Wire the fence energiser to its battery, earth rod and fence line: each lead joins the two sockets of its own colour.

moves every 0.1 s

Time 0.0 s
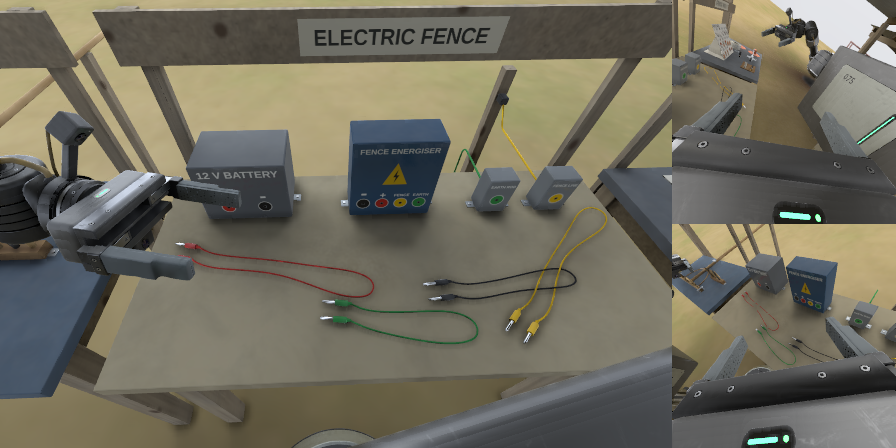C549 R603558314434550557567504574110e651562221 L471564305599507487489475404110e368596272

L500500500500500500460
L494503500500498501460
L484507501500495504460
L471512503500491506460
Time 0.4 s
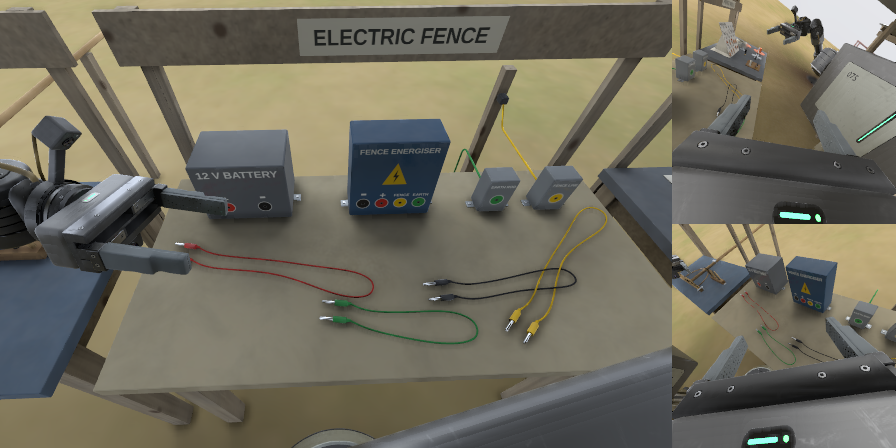C549 R603559314434550557567505574110e651562221 L467566305599510492495475403081e365595269

L461516504500487508460
L456519503500485509460
L456518503501486510470
L455519504501486510500
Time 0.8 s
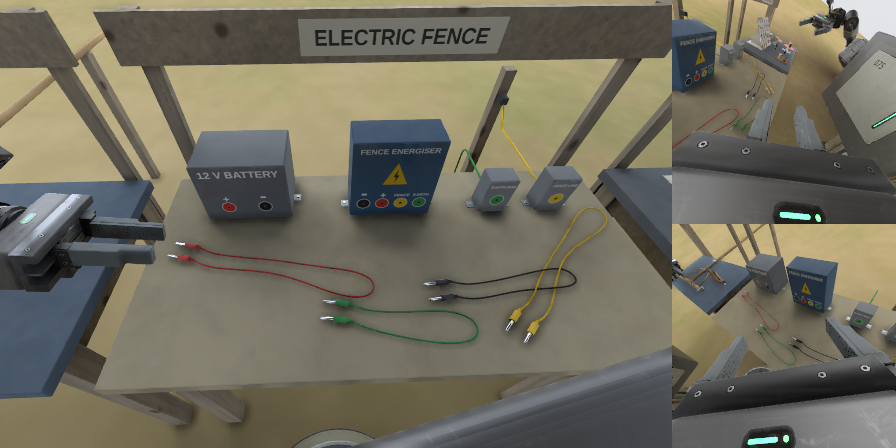C549 R603558314434550557567504574110e652562221 L451573307597522510515476404031e354589252

L455519505500485510500
L459517504500486509500
L463515503500488508500
L471512503500491507500
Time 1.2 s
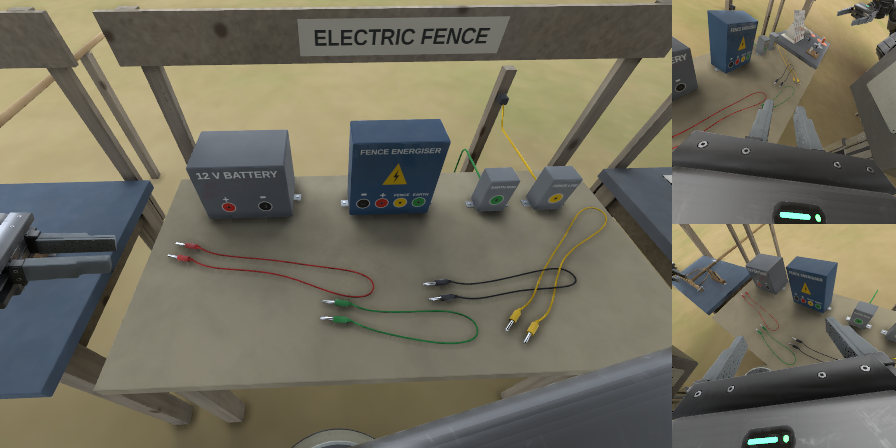C549 R603558314434550557567504574110e651562221 L431581309589535530539480410030e347580234

L481508502500494505500
L489505502
L496502501500499501500
hold
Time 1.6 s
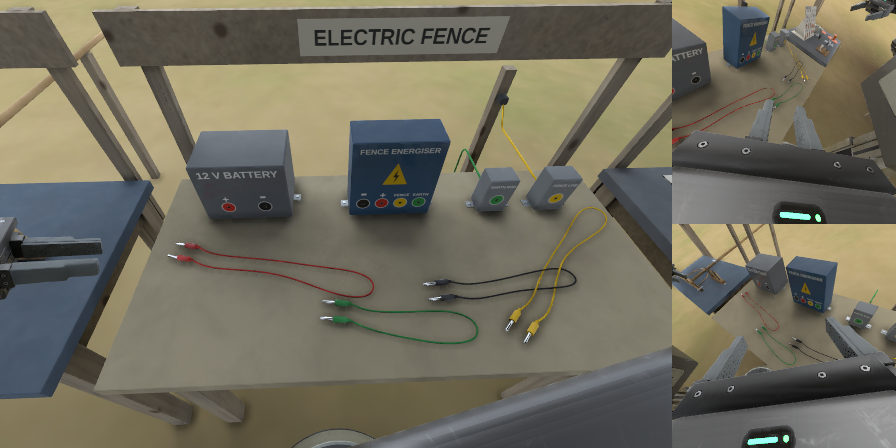C549 R603558314434550557567504574110e651562221 L427582309586538534543481412030e346577229

hold
hold
B500500498
B500500493
B500500486
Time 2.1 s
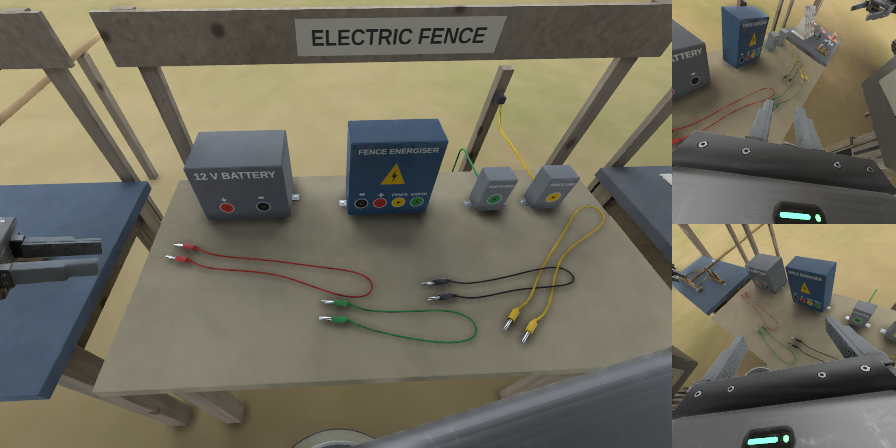C549 R603558314434550557567504574110e652562222 L427582309586538534543481412030e346577228

B500500478
R501500499 L501500500 B500500471
B500500464
B500500458
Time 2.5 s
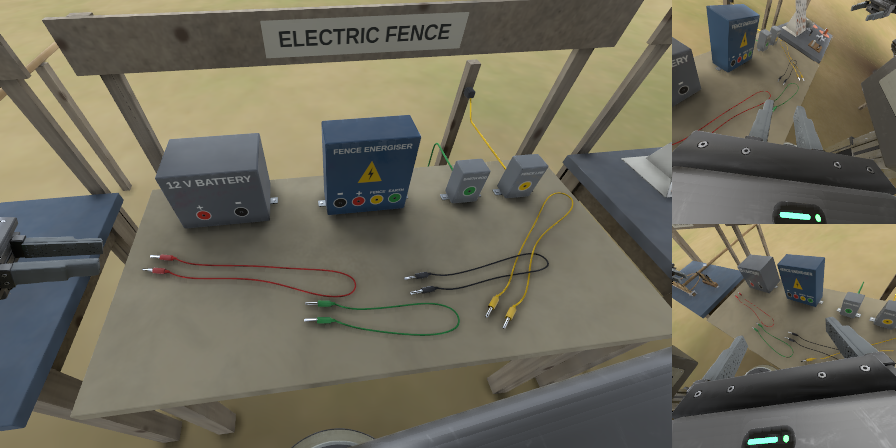C549 R603558314434550557567504574110e651562221 L427582309586538534543481412030e346577229

B500500452
B500500447
L501500501 B500500441
R501500499 B500500436
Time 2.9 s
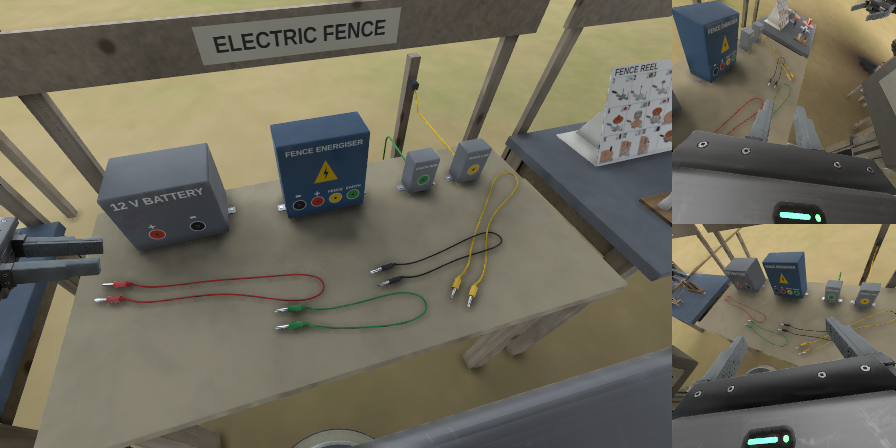C549 R603558314434550557567504574110e651562225 L428582309586538534543481412030e346577225

B500500430
B500500427
B500500425
B500500422
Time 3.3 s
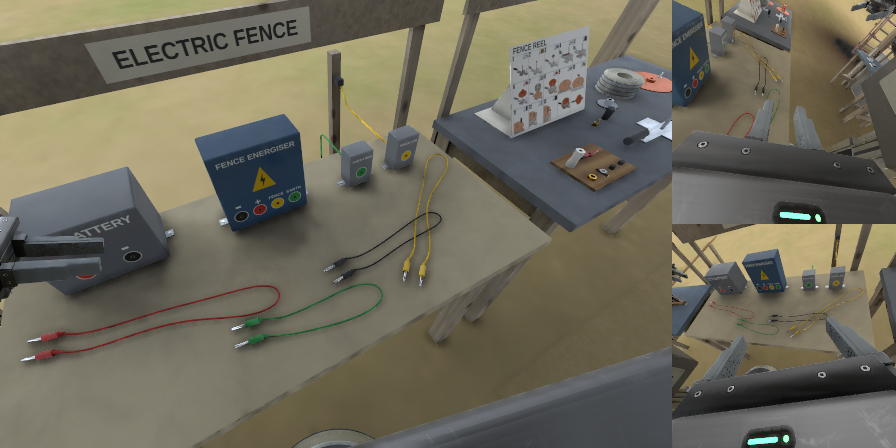C549 R604559314434550557567504574110e651562225 L428582309586538534543481412030e346578225

B500500419
B500500415
B500500415
B500500414
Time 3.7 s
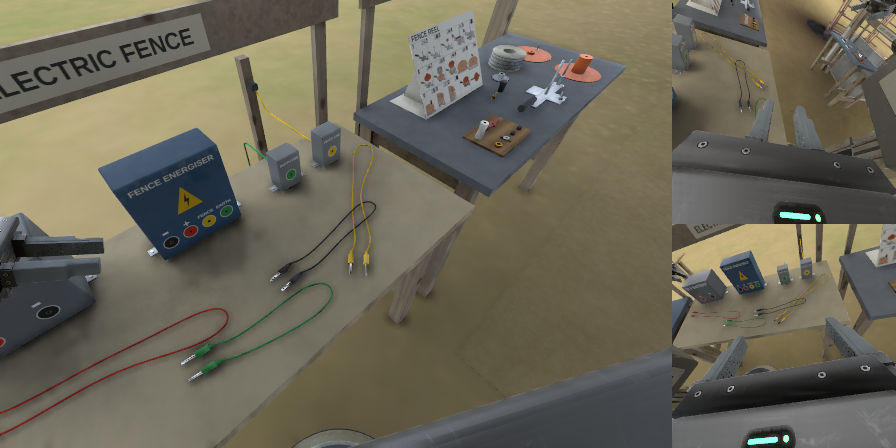C549 R604558314434550557567504574110e651562221 L428582309586538534543481412030e346578229

B500500415
B500500416
B500500416
B500500417
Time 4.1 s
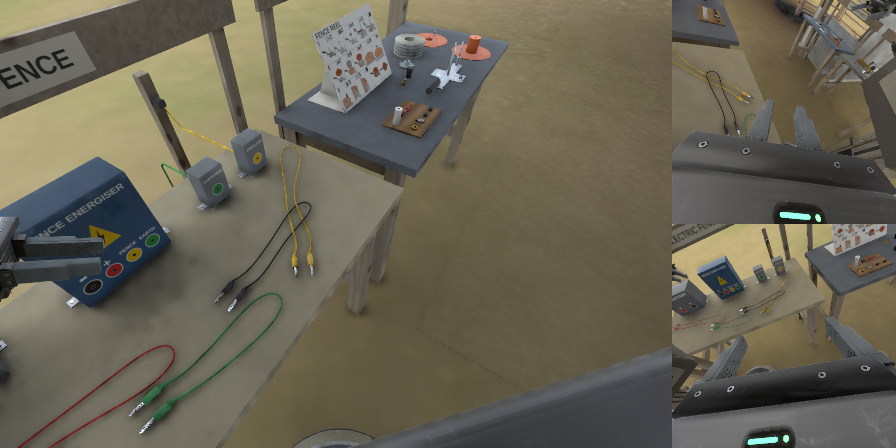C549 R604558314434550557567504574110e651562225 L428582309586538534543481412030e346578224

B500500418
B500500424
B500500428
B500500431
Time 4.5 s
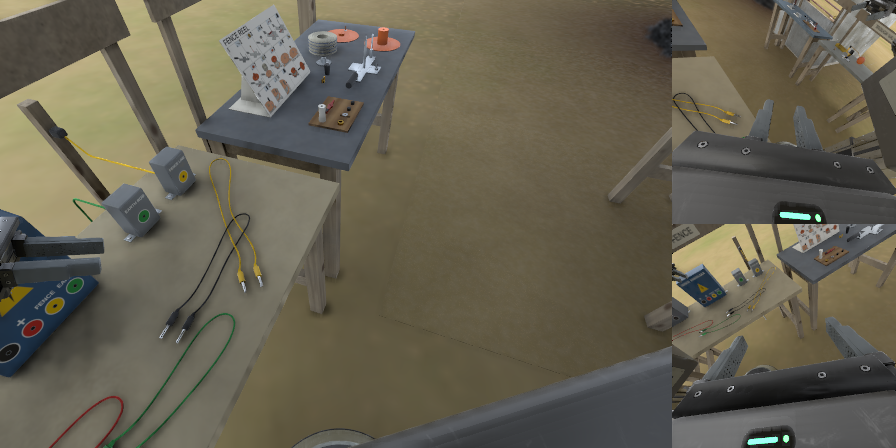C549 R604559314434550557567504574110e651562224 L428582309586538534543481412030e346578225

B500500435
B500500440
B500500445
B500500451
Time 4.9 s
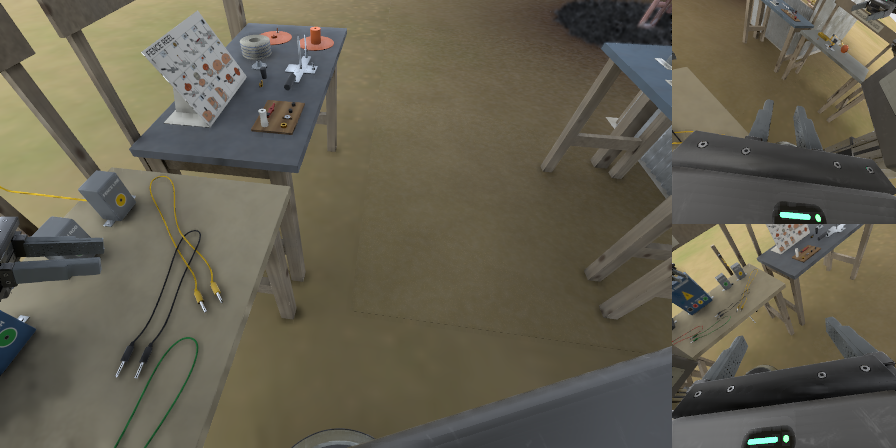C549 R604558314434550557567504574110e651562221 L428582309586538534543481412030e346578229

B500500457
R499500500 L499500499 B500500464
B500500470
R499499501 B500500477
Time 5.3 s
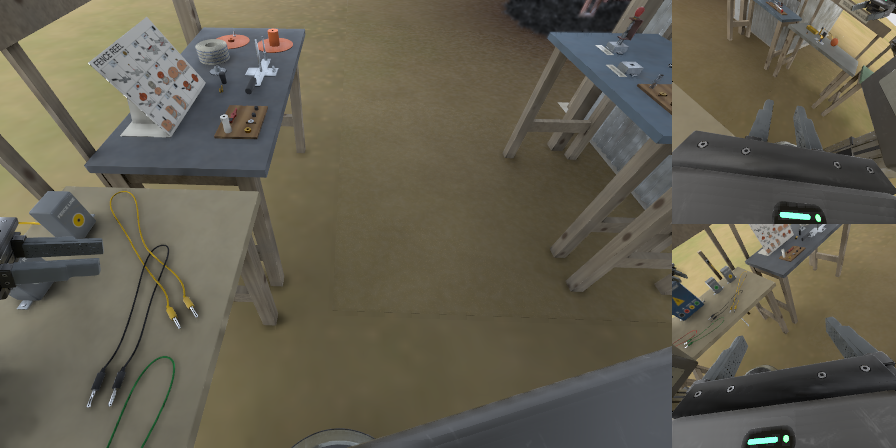C549 R603559314434550557567504574110e651562222 L427582309586538534543481412030e346577228

B500500484
R499500501 L499500500 B500500492
B502500497
B510500500
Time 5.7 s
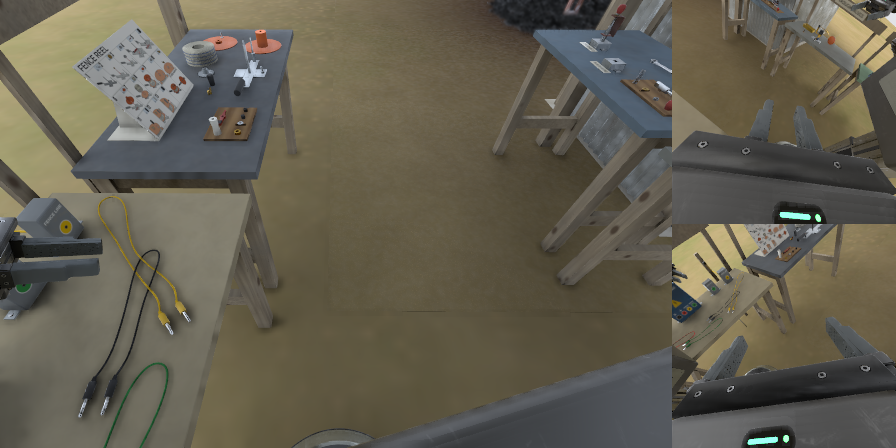C549 R603558314434550557567504574110e651562221 L427582309586538534543482412030e346577229

B523500500
B536500500
B547500500
L499502506 B555500501
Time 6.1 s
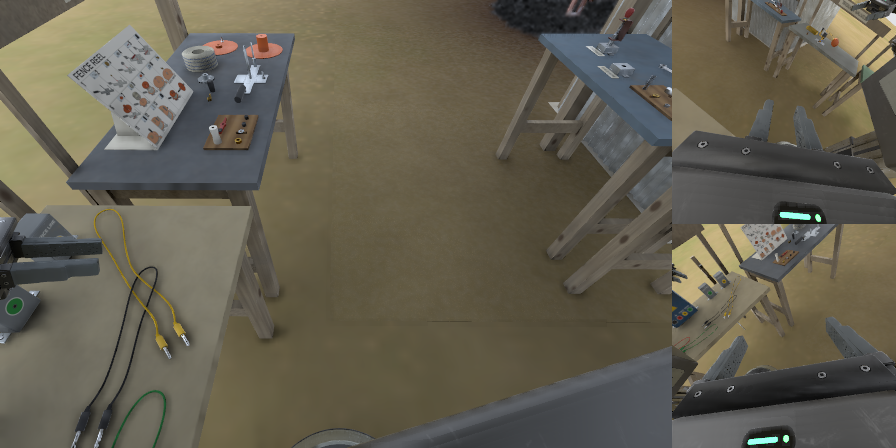C549 R603558314434550557567504574110e652562218 L427582309586538534543482412030e346577226

B561500501
B563500500
B565500500
B563500500
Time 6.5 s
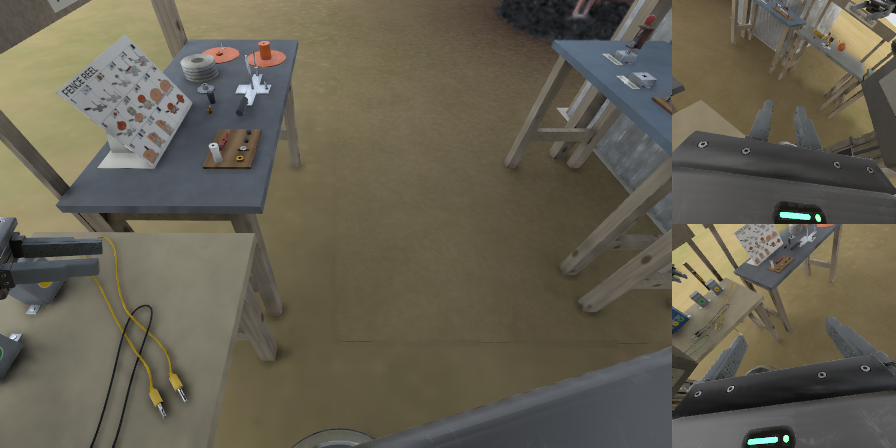C549 R603558314434550557567504574110e652562218 L427582309586538534543482412030e347577226

B559500500
B551500500
B543500500
B531500500
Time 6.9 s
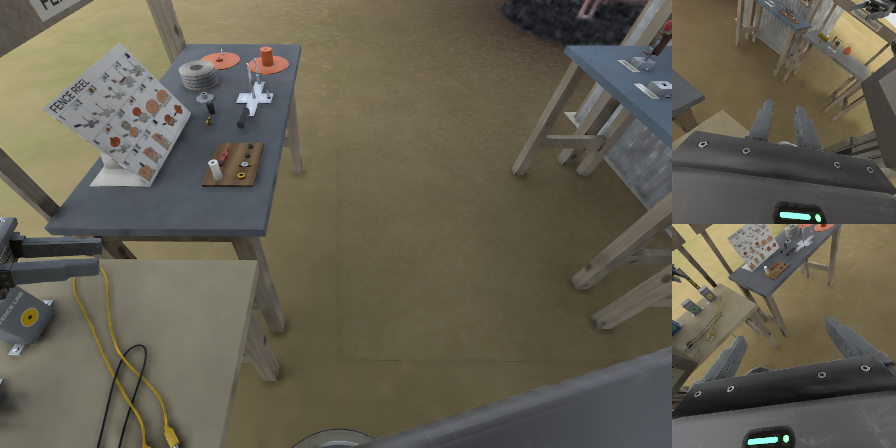C549 R603559314434550557567505574110e652562218 L427583309586538534543481412030e347577226

B518500500
B507500501
B500500505
B499500513
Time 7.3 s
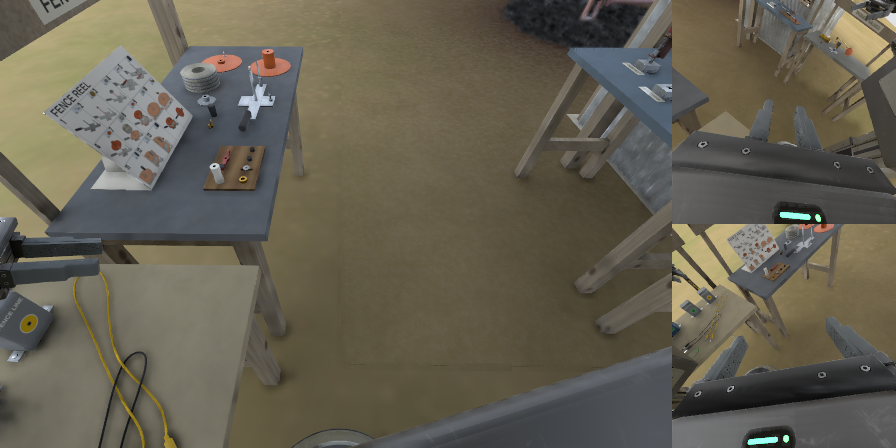C549 R603558314434550557567504574110e651562221 L427582309586538534543481412030e346577230

B500500521
B500500529
L498501502 B500500536
R499500501 B500500543
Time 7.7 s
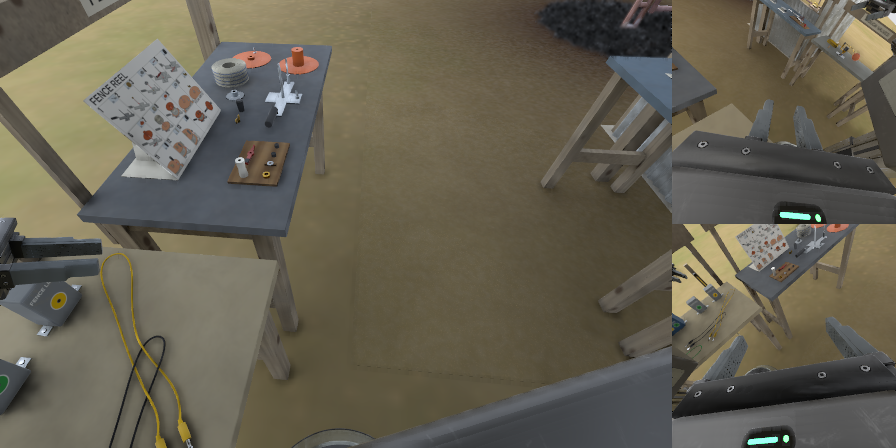C549 R603559314434550557567505574110e651562218 L427582309586538534543481412030e346577231

B500500551
B500500557
R499500500 L499500500500499500500 B500500562
R499500502 B500500568
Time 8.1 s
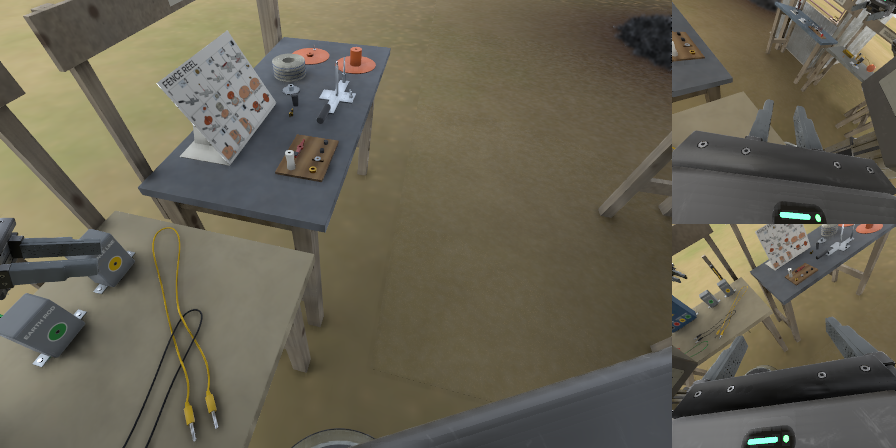C549 R603559314434550557567504574110e651562217 L427582309586538535544481412030e346577232

B500500573
L500500499 B500500576
B500500578
B500500581
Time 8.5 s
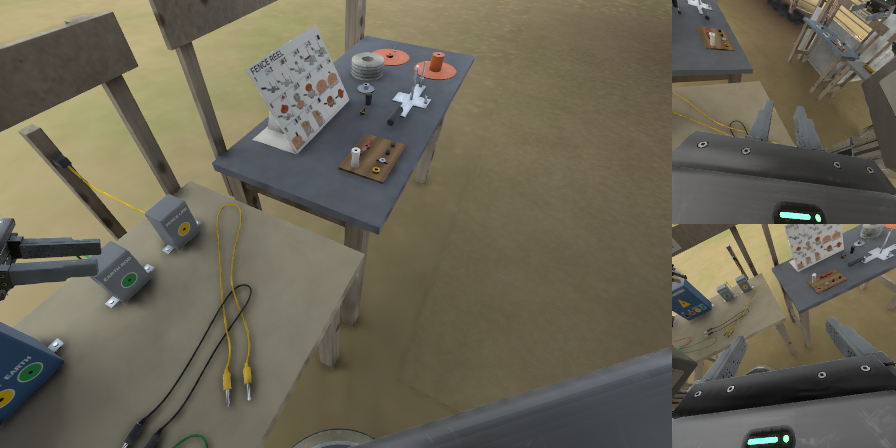C549 R603558314434550557567504574110e651562217 L427582309586538535544481412030e346577233

L500500499 B500500584
R499500500 B500500583
B500500585
B500500585
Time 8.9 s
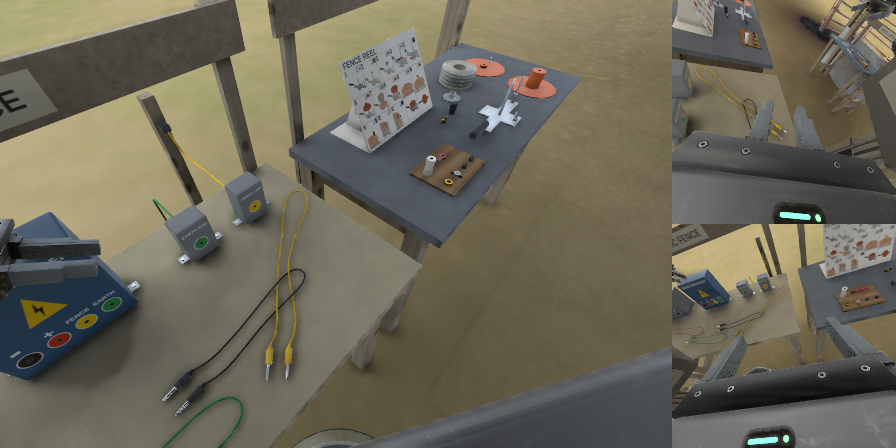C549 R603558314434550557567505574110e651562217 L427582309586538535544481412030e346577233

B500500584
L500500500 B500500582
B500500579
B500500574
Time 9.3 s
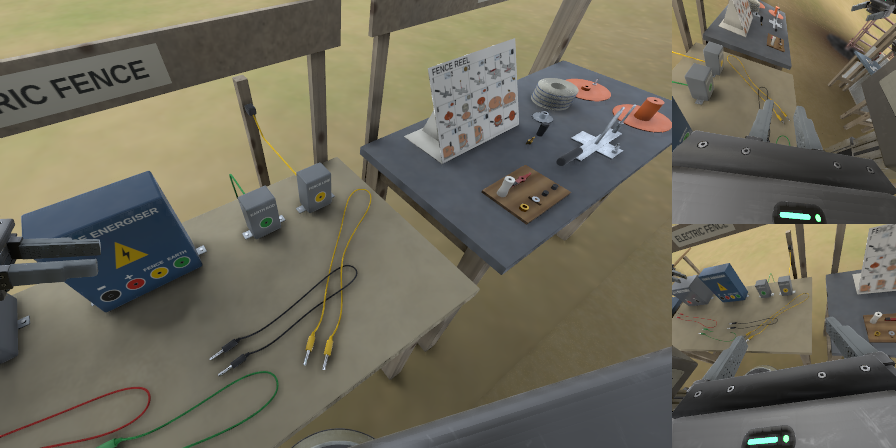C549 R603558314434550557567504574110e652562221 L427582309586538535544481412030e346577228

B500500571
B500500566
B500500559
B500500554
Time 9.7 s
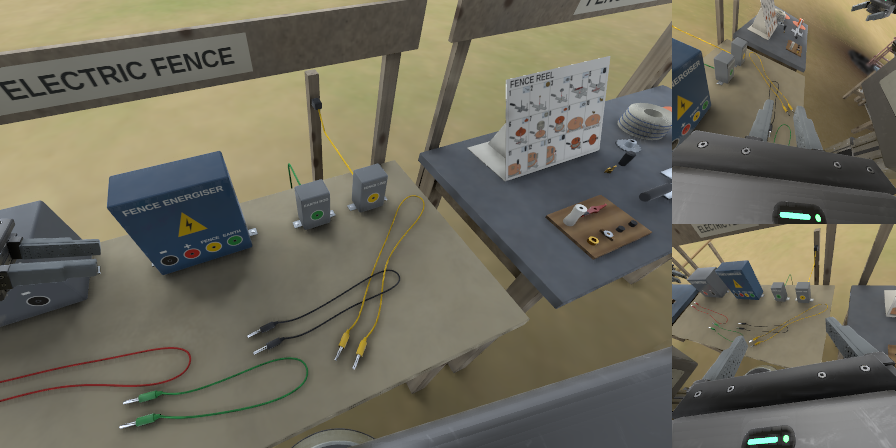C549 R603558314434550557567504574110e652562222 L427582309586538535544481412030e346577228

R501500499 L501500500 B500500548
B500500541
B500500533
R501500500 B500500526
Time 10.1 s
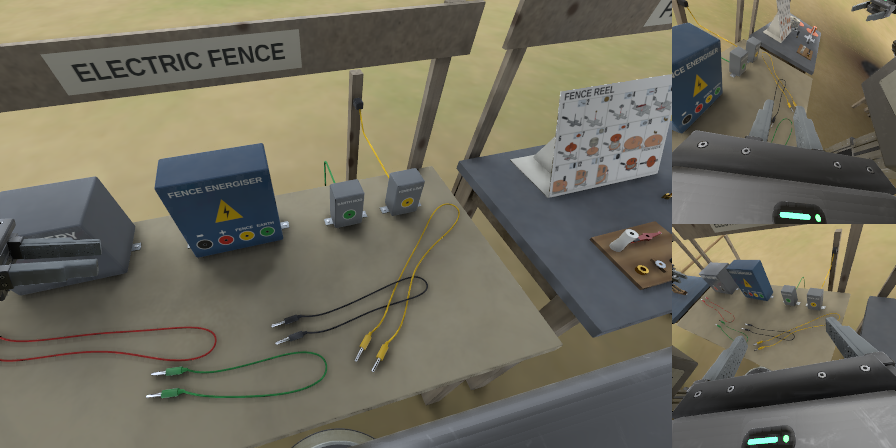C549 R603558314434550557567504574110e652562220 L427582309586538535544481412030e346577229

L501500501 B500500518
R501500499 L501500501500501500500 B500500509
hold
hold
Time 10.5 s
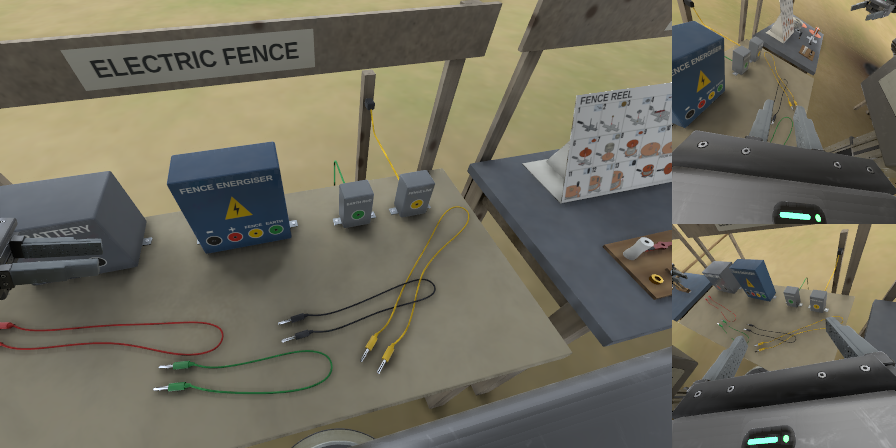C549 R603558314434550557567504574110e651562221 L427582309586538534543481412030e346577229

hold
hold
hold
R494507501500496500460 L488505501500496502500
R487516501500491499460 L475510503500492505500
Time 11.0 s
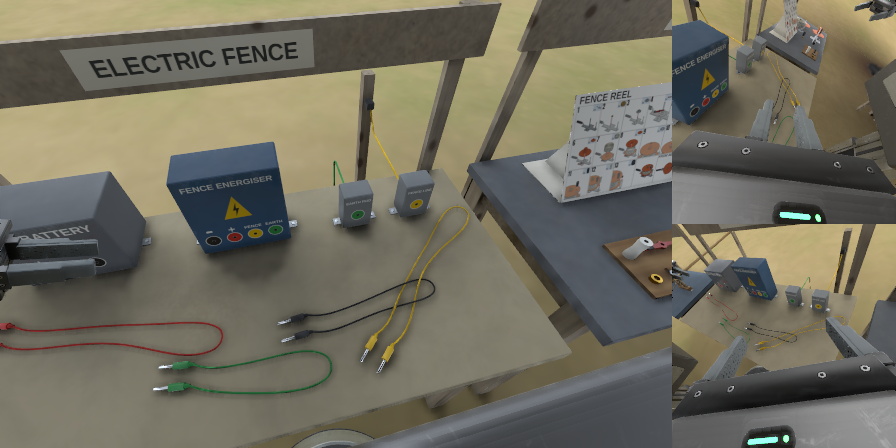C549 R601561314432550554564504576105e651562221 L424584309584540537547482413030e345576227

R479525501499485499460 L462515504500488508500
R475531502499482498460 L452519504501485510500
R473533502500481498460 L447521505501484511500
R474533502500481498462 L449520505500484511500
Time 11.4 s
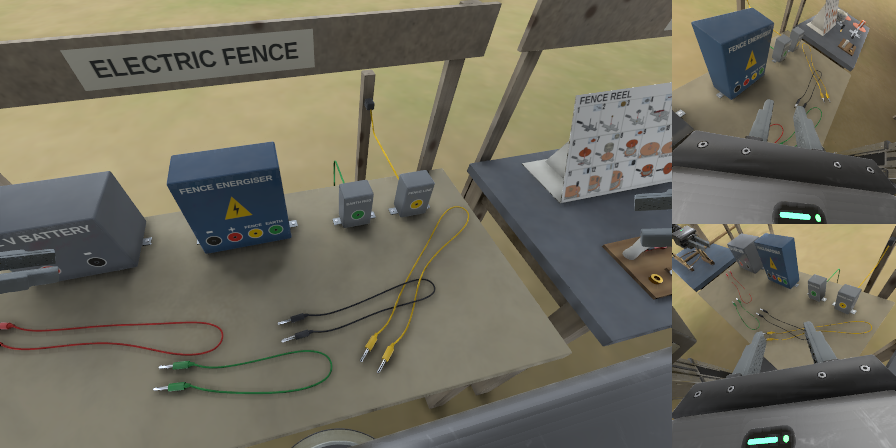C549 R591573315422552535543503590047e654562229 L404592311568550554566491425030e344564213

R474533502500481498500 L454518504500485510500
R474533502499480498500e508494537 L461515503500487508500
R475533502500480498500e506496540 L472511503500491506500
R475533502500481498500 L481507502500494504500
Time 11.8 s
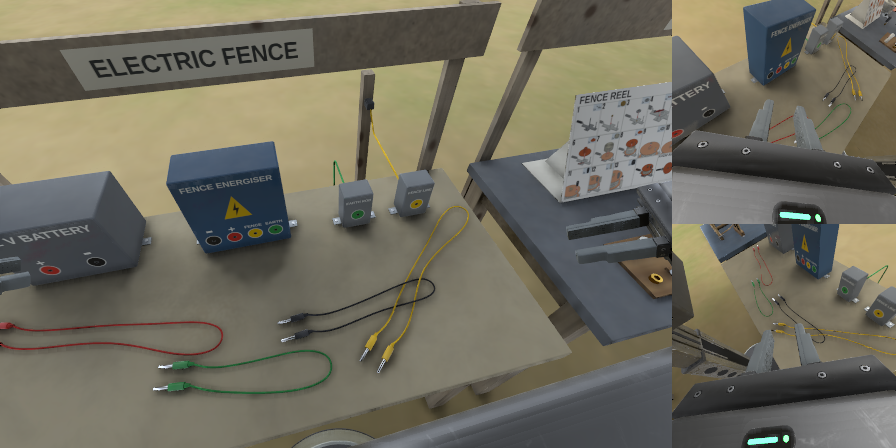C549 R580588316417554511515503599031e657560244 L389597313552557564578499437030e344547206

R475533502500481498500 L490504501500497502500
R475534502500481498500
R476533502501481498500
R476533502501481498500
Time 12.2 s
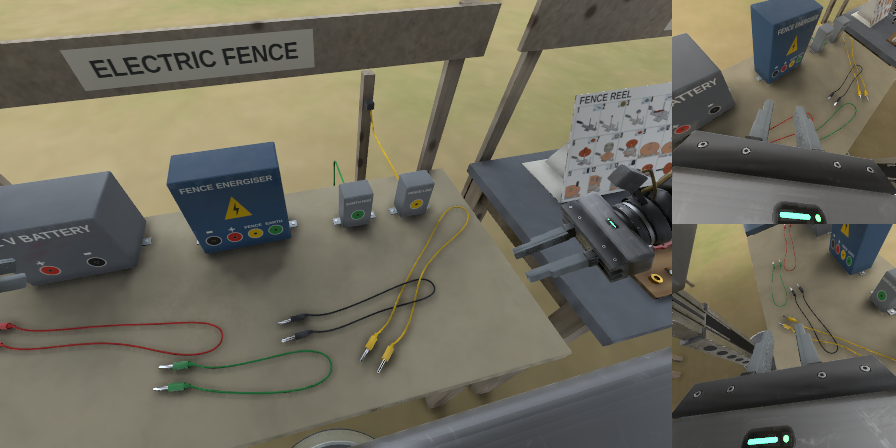C549 R569602317418556487486502599031e658556265 L387598313550557564579500439030e344545206

R476533502501480498500
R477533503501481498500
R477533503501481498500
R477533502501481498500
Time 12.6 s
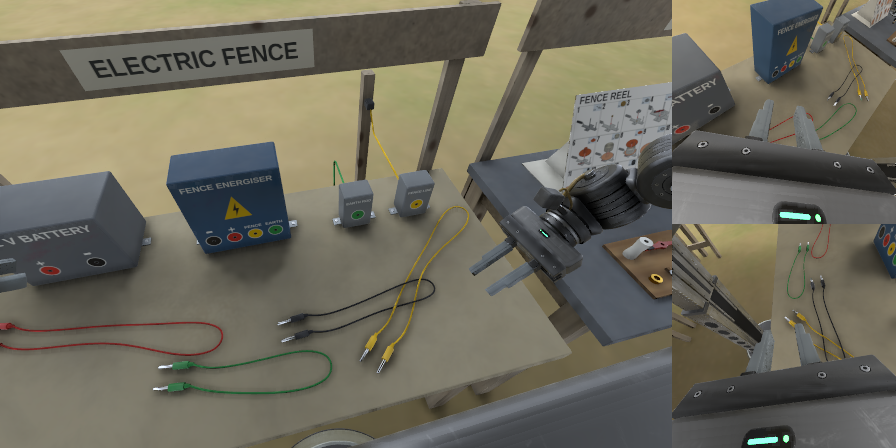C549 R560614317425558468462502592031e651554290 L388598312550557564579500438030e344545206

R477533503502481498500
R477533503502481499500e466505556
R478532503502481499500
R478532504502481498500
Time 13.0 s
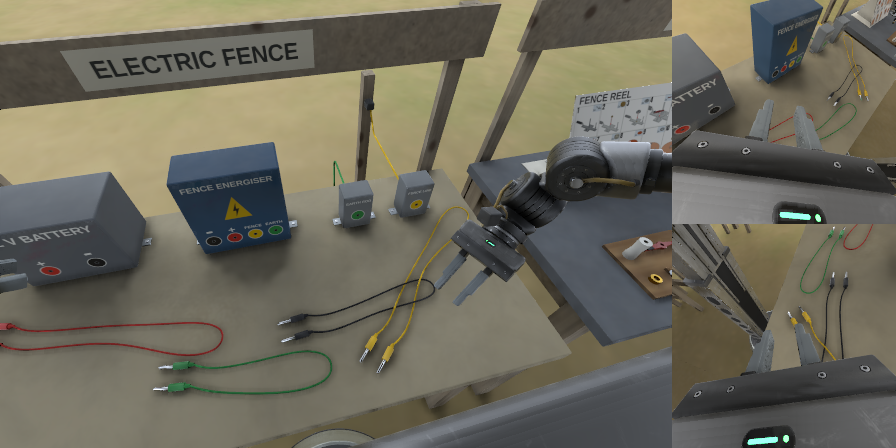C549 R550630319440560447434500575031e637557314 L388598312550557564579500438030e344545205

R477533503502481498500
R477532504502481499500
R480528504502483499500
R483522503501486499500
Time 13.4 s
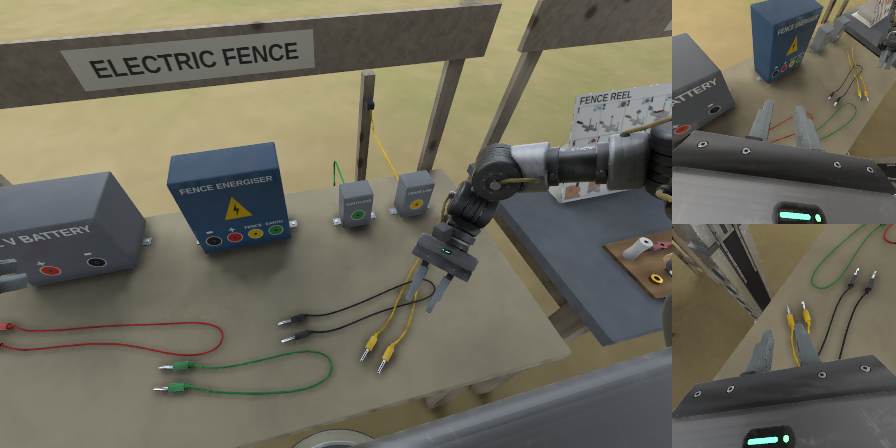C549 R541643320457562435417500556031e617562333 L388598312551557564579500438030e345545205

R486517502501492500500
R489513502501496500500
R494507501
R498502501
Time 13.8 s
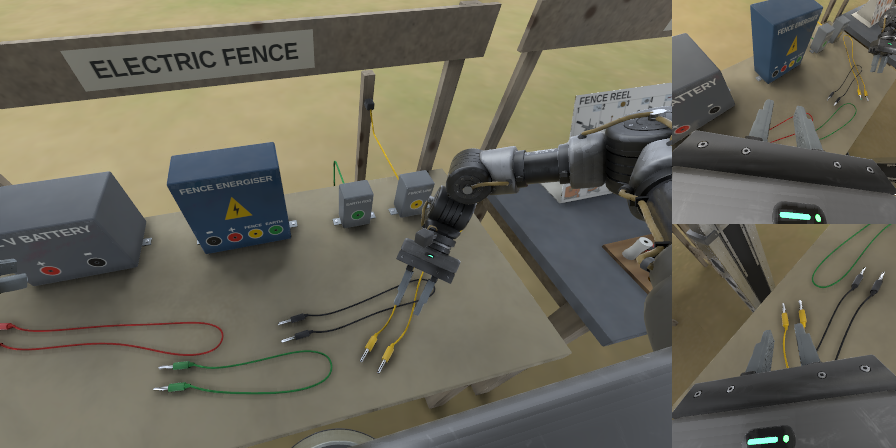C549 R537648321461563433414500550031e608565338 L388598312551557564579500438030e344545206

hold
hold
R497510492500501500500
R493522484500502500500
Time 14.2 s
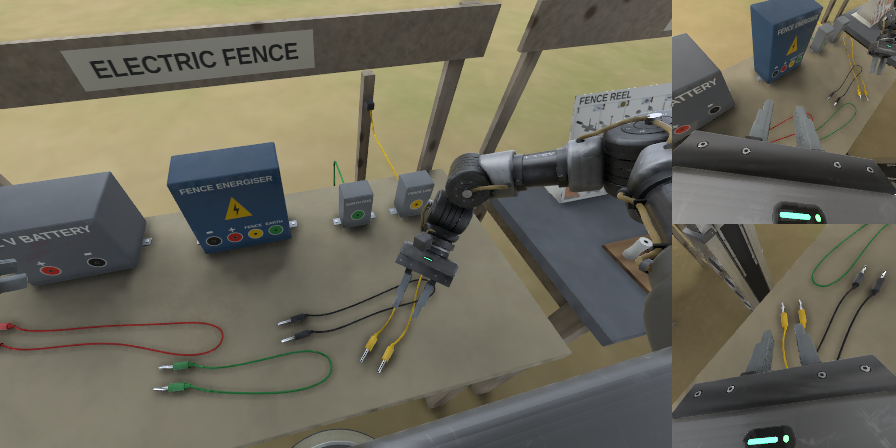C549 R536651319460563433414500551031e608566338 L388598313551557564579500438030e344545206

R491528478500503500500
R490528478500503500500
R490524480
R490519482
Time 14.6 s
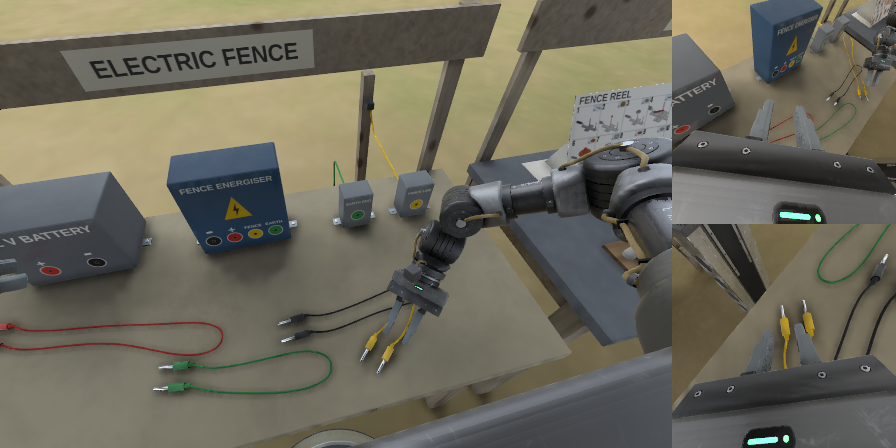C549 R532661311458563434416500554031e606576337 L388598312551557564579500438030e344545206

R492513488
R495509493
R498505497
R500502499
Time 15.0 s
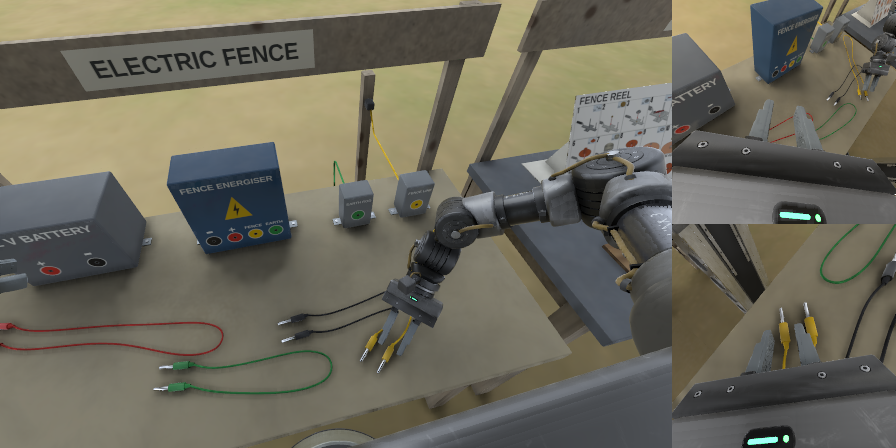C549 R529665308458563434416500554031e605580336 L388598312551557564579500438030e344545206

hold
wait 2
R500502499
R500504498
R499505497
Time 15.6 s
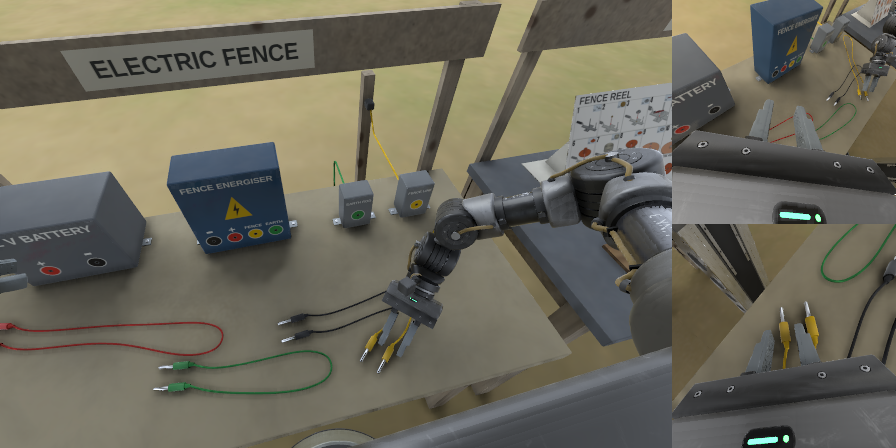C549 R529666307458563434416500554031e605580336 L388598313551557564579500438030e344545206

R499504497e497500502
R499504498
R499504498
R499505497
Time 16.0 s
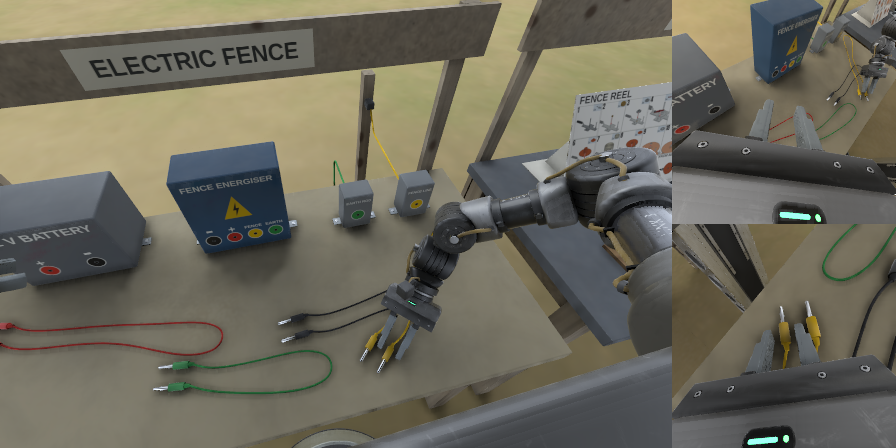C549 R529668306458563434416500554031e604580337 L388598312551557564579500438030e344545206

R499505497
R499505497
R500500500
hold
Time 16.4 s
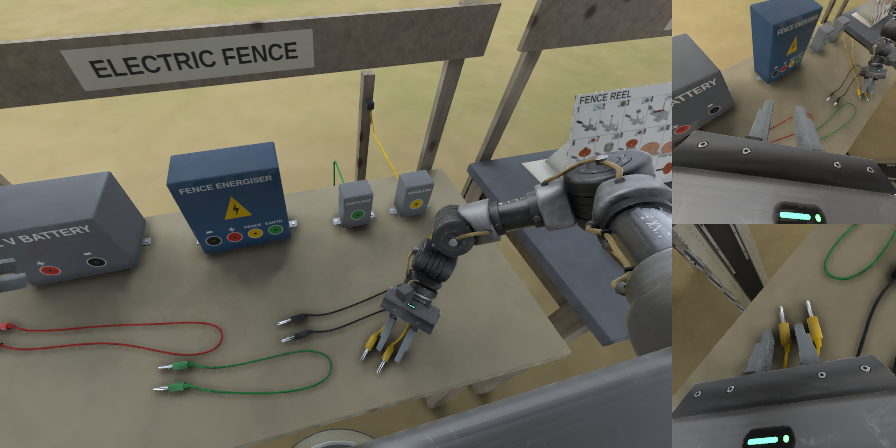C549 R528669306458563434416500554031e603581337 L388598313551557564579500438030e344545206

hold
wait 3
R500500500500500500470
hold
hold
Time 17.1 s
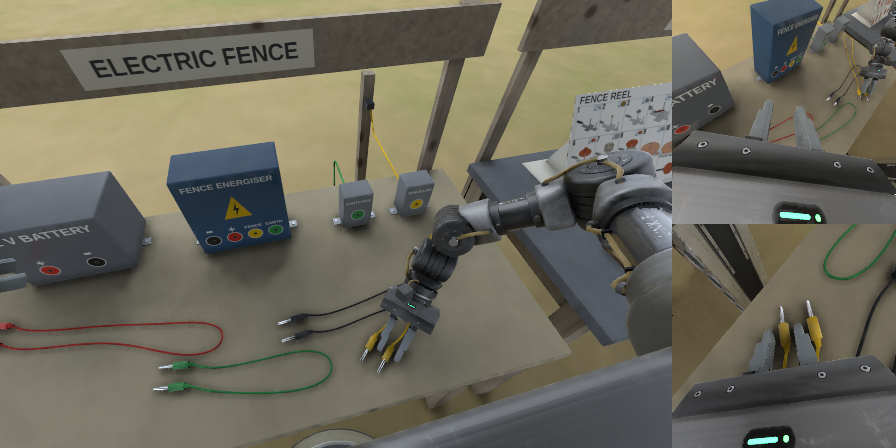C549 R529669306458563434416500554021e603581336 L388598312551557564579500438030e344545206

hold
hold
hold
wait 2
R502491502500501500500
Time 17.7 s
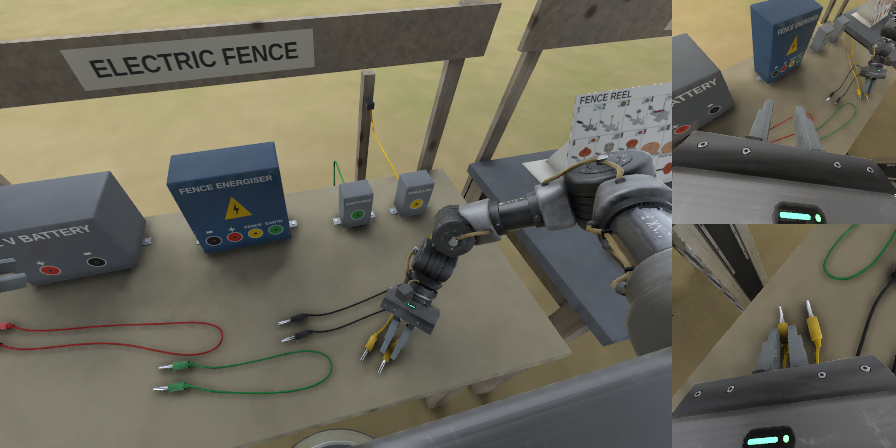C549 R529668306458563434416500554013e603581336 L388598312551557564579500438030e344545206

R503482505500502500500
R502478507500508500500
R501478509500515500500
R502479511500519500500
